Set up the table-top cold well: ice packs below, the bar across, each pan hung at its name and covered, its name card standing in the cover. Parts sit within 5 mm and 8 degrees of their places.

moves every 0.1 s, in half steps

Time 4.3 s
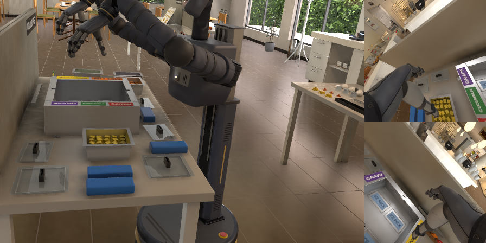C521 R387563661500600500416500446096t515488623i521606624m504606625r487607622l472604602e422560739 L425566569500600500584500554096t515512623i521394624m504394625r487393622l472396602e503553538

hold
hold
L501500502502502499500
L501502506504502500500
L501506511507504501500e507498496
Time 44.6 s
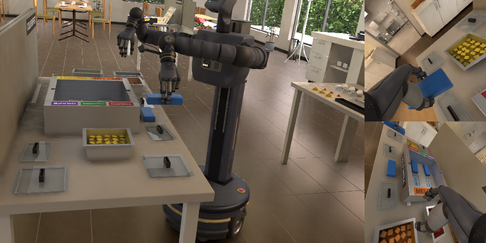C521 R436593738500600500461500408066t515506624i524587625m506588625r490540566l478539560e449580828 L488607595499600500481500598050t515487624i524422625m506422625r489457556l478458551e567567631

R501500502 B500499416
B500499416
B499499418
B499499419
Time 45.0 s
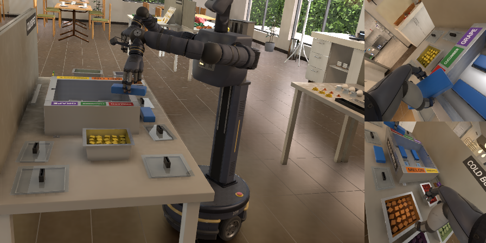C521 R437593770500600500440500420066t515506624i524587625m506588625r490540566l478539560e472580855 L451607620500600500506500600050t515487624i524422625m506422625r489457556l478458551e537567635

B500499422
B500499425
B500499430
B500499435
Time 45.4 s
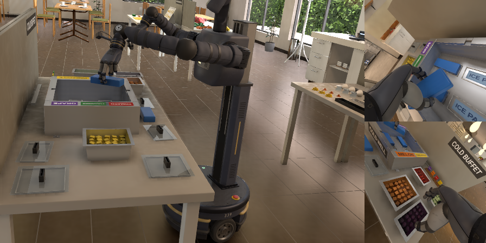C521 R443593798500600500424500435066t515506624i524587625m506588625r490540566l478539560e497580873 L425607648499600500528500596050t515487624i524422625m506422625r489457556l478458551e511567645

B500499441
B499499448
L504498498 B499499455
R501498497 B500499461
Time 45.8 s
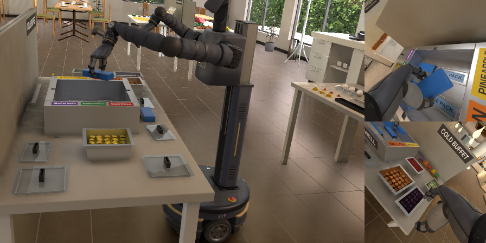C521 R452593816500600500415500448066t515506624i524587625m506588625r490540566l478539560e517580883 L411607671499600500542500591050t515487624i524422625m506422625r489457556l478458551e495567655

B500499469
B499499478
R499500498 L501498497 B499499486
L503498496500498500500
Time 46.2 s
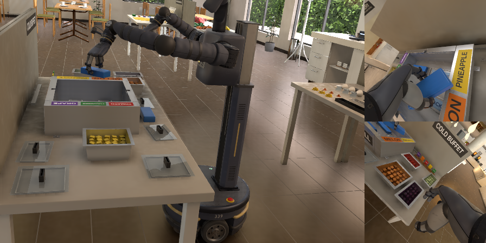C521 R456593823500600500412500453066t515506624i524587625m506588625r490540566l478539560e526580886 L406607680499600500547500588050t515487624i524422625m506422625r489457556l478458551e488567660

L503498496
R499500498
hold
hold
hold
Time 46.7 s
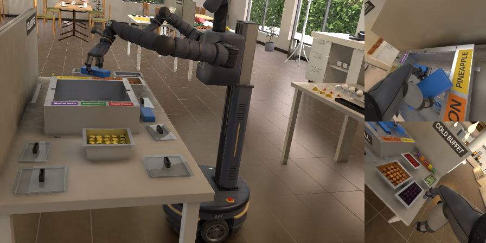C521 R455593823500600500412500453066t515506624i524587625m506588625r490540566l478539560e526580886 L407607680500600500547500589050t515487624i524422625m506422625r489457556l478458551e488567660

L509496495500512500500 B500500500
L518496491500524500500
L527496483500540500500
L536496478500554500500
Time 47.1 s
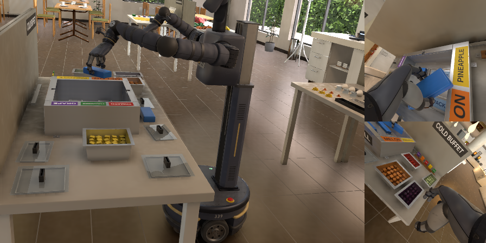C521 R455593823500600500412500453066t515506624i524587625m506588625r490540566l478539560e526580886 L410606678500600500561500579050t515487624i524422625m506422625r489457556l478458551e492567652

L543500475500562500500
L543506475502566499500e569510417
L543518475502564499500t500482498i500509499m500508499r500499500
L540532476501560502500
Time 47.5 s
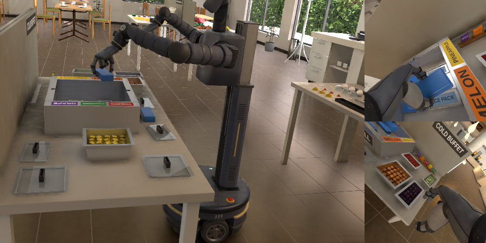C521 R456593823500600500412500453066t515506624i524587625m506588625r490540566l478539560e526580886 L419608672500600500590500543050t515487624i524422625m506421625r489457556l478458551e506570634

L526564486500538500500
L511590494502516499500
L500600500e508540493
L500592500e502534499
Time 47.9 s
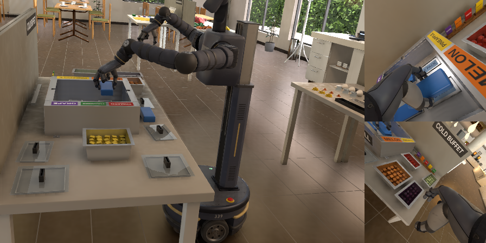C521 R455593823500600500412500453066t515506624i524587625m506588625r490540566l478539560e526580886 L422626670500600501597500526050t514486625i525422625m506421626r490457556l478458551e512579629

L500568500e502524499
Re500500500 L502544499e497522504
L500520500e497512504
L501508502t502482497m499509498e500500500
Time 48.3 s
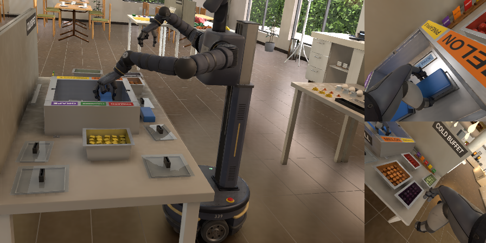C521 R455593823500600500412500453066t515506624i524587625m506588625r490540566l478539560e527579886 L422637670500600501597500526050t514486625i525422625m506421626r490457556l478458551e512583629

hold
hold
hold
hold
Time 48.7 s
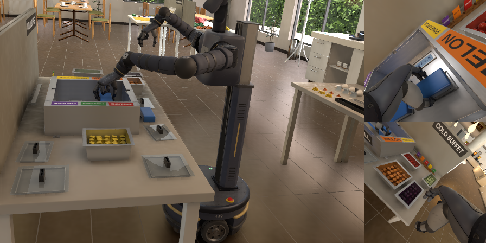C521 R455593823500600500412500453066t515506624i524587625m506588625r490540566l478539560e526581886 L422637670500600501597500526050t515486624i525422626m506421626r490457556l478458551e512583629

L501504502498500501500
L500510504
L498516505
L499518503
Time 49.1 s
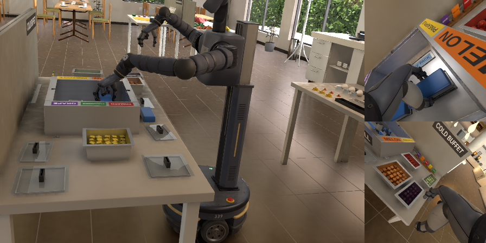C521 R455593823500600500412500453066t515506624i524587625m506588625r490540566l478539560e526581886 L422640671500600500597500526050t515486624i525422626m506421626r490457556l478458551e511584629

L502516499
L502512499
L500506500
hold
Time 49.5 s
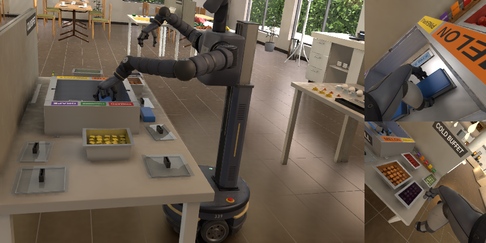C521 R456593823500600500412500453066t515506624i524587625m506588625r490540566l478539560e526581886 L422642671499600500597500526050t515486624i525422626m506421626r490457556l478458551e511586630

Lt503482497i499509498
hold
L502500499t502486498i499507499m500507498
Lt500495500i500503500m500502500
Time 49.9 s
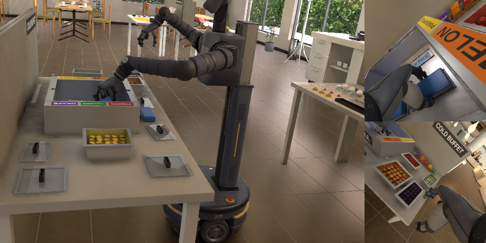C521 R456593823500600500412500453066t515506624i524587625m506588625r490540566l478539560e526581886 L422642671500600500597500526050t516487624i524421625m506421626r490457556l478458551e511586630

L500498500t499501500i500499500m500499500
Lt499502500i500498500m500498500
L500498500t499503500i500497500m500496500
Lt499504500i500496500m500496500
L502494499t500506500i500493500m500493500r500502504l500502504
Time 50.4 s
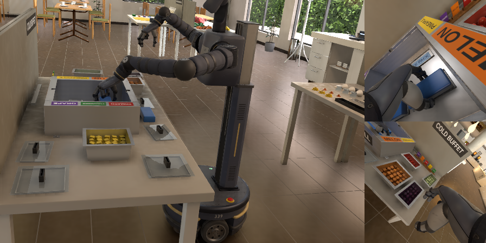C521 R456593823500600500412500453066t515506624i524587625m506588625r490540566l478539560e526581886 L422642671500600500597500526058t515490624i524418625m506417626r490457556l478458551e511586629

L500478500t500504500r500501503l500501503
L500458500t500502500r500502507l501502506
L504430500m500499499r500500504l501501504
L512408498i499500500r500500504l501501504
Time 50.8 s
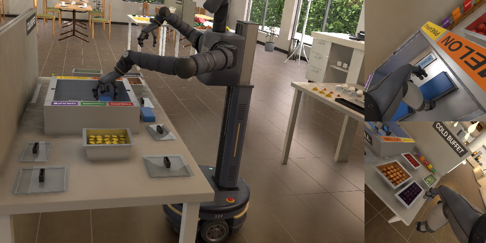C521 R455593823500600500412500453066t515506624i524587625m506588625r490540566l478539560e526581886 L422633671499600500597500526067t515494624i524412625m506412626r490459562l478461557e512582629

L532396492r500500502e525454482
L556398486r500500502l500500502e540452474
L583418478e565466460
L606444473r500501501e580480459
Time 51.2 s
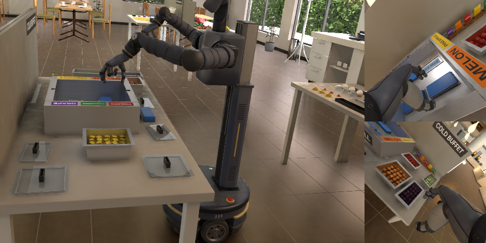C521 R455593823500600500412500453066t515506624i524587625m506588625r490540566l478539560e527580886 L434613668499600500597501526067t515494624i523412625m506412625r490459565l478461559e521574623

Re500502500 L618468470r500501501e597488457
L623486470
L620496469
L614512471501502497500
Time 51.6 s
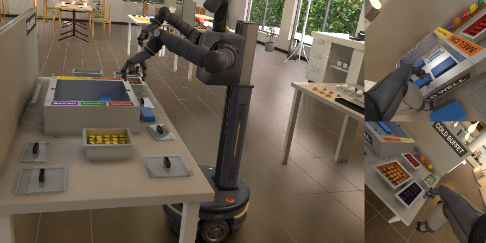C521 R456593823500600500412500453066t515506624i524587625m506588625r490540566l478539560e526580886 L459608662499600500597501526067t515494624i523412625m506412625r490460566l478461560e543573614

L591530478
L562544485
L530544493
L508536498
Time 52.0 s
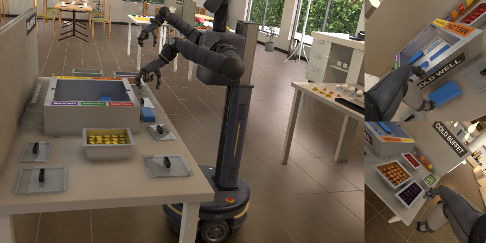C521 R456593823500600500412500453066t515506624i524587625m506588625r490540566l478539560e526580886 L473615658499600500597501525067t515494624i523412625m506412625r490460566l478461560e559576612

L500520500499500498500
L500506500
hold
hold
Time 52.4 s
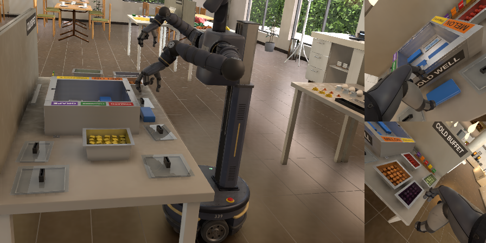C521 R456593823500600500412500453066t515506624i524587625m506588625r490540566l478539560e526580886 L473618658500600500597500525067t515494624i523412625m506412625r490460566l478461560e559577612

L500528500
L500560500
L500594500499498498500
L500612500
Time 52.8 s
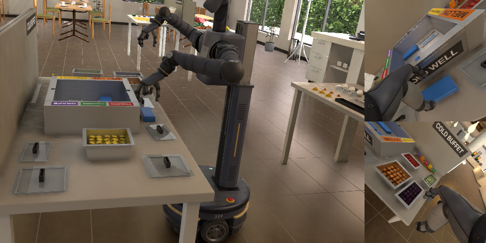C521 R456593823500600500412500453066t515506624i524587625m506588625r490540566l478539560e526580886 L473633658501600500597499526067t515494624i523412625m506412625r490460566l478461560e559580612

L500602500
L500576500
L500540500e495500498
Le499494498
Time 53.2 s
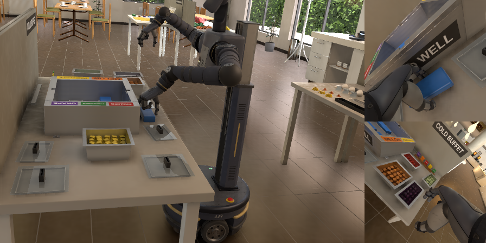C521 R456593823500600500412500453066t515506624i524587625m506588625r490540566l478539560e526580886 L473647658501600500597499526067t515494624i523412625m506412625r490460566l478461560e557583612

L500498500
hold
Lt500496500i500505500m500504500
Lm500505500
L500502500t500496500i500505500m500505500
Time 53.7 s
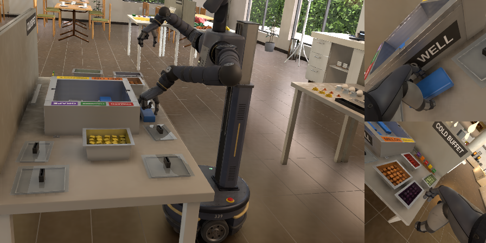C521 R456593823500600500412500453066t515506624i524587625m506588625r490540566l478539560e526580886 L473646658501600500597499526061t515492624i523416625m506415625r490460566l478461560e557583612

Lt500496500i500505500m500505500
Lt500496500i500505500m500505500
Lt500496500i500501500m500505500
Lt500501500i500499500m500505500
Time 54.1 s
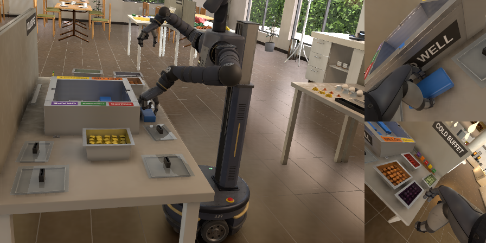C521 R456593823500600500412500453066t515506624i524587625m506588625r490540566l478539560e526580886 L473647658501600500597499526053t515488625i523420625m506421625r490460566l478461560e557583612

Lt500496500i500502500m500501500
Lt501489499i500506500m500503499r500500498l501500498
Lt501481497i500509499m500506498r500500497
L500496500m500507498l501499497
L500476500t501482497i499510498m500509498r500500497
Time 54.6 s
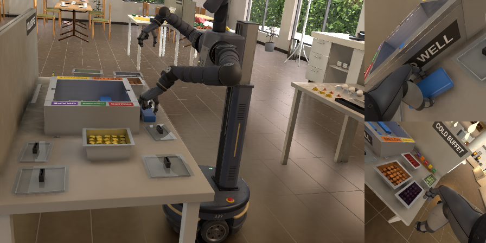C521 R456593823500600500412500453066t515506624i524587625m506588625r490540566l478539560e526580886 L473647658501600500597499526050t515486624i524421625m506421625r490460563l479461557e557583612

L500448500i499510499r500500497l501499497
L500420500m500510498
L500400500r500500497l500500498
L500394500l500500498
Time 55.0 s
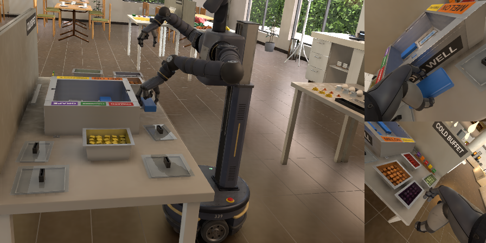C521 R456593823500600500412500453066t515506624i524587625m506588625r490540566l478539560e526580886 L473631658500600500597500526050t515486624i524422625m506422625r490460560l479460554e559580612

L494394501
L461400503r500499498l500499498
L422410503
L387434506e392468519
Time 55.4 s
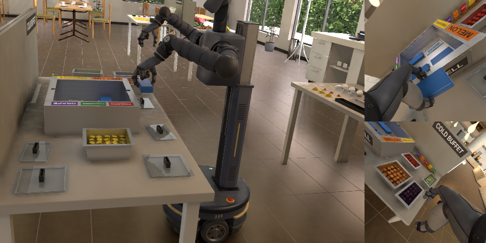C521 R456593823500600500412500453066t515506624i524587625m506588625r490540566l478539560e526580886 L465610658501600499597500526050t515487624i524422625m506422625r490459557l478459552e550575613

L367458506r500499499l500499499
L360478505
L360490505501500502500
L359498503r499499499
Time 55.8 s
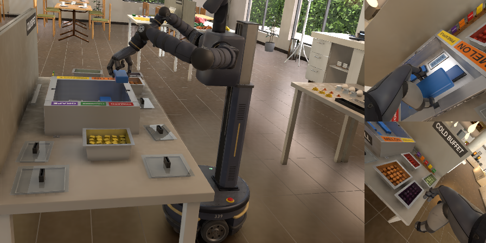C521 R456593823500600500412500453066t515506624i524587625m506588625r490540566l478539560e526581886 L436604660502600500597498526050t515487624i524422625m506422625r490458556l478458551e525571621

L357502504e395496563
L357510504e399492575
L361516504
L374526502
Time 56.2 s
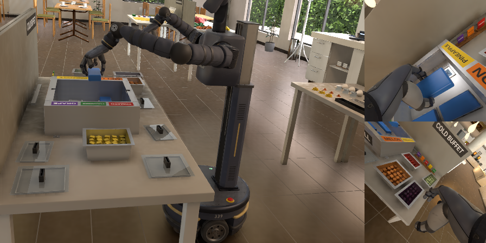C521 R456594823500600500412500453066t515506624i524587625m506588625r490540566l478539560e526581886 L406606661502600500597498526050t515487624i524422625m506422625r489457556l478458551e503570637

L386536504
L421558502
L463584499
L490600494e496544502
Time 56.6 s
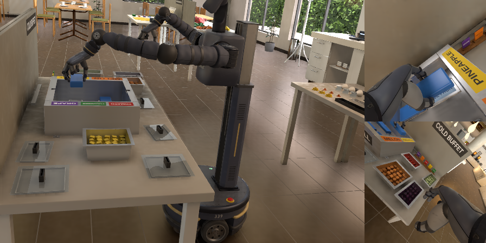C521 R455593823500600500412500453066t515506624i524587625m506588625r490540566l478539560e526581886 L389617663502600500597498526050t515487624i524422625m506422625r489457556l478458551e491576653

L499600494
L501582497
L501558502
L501530502
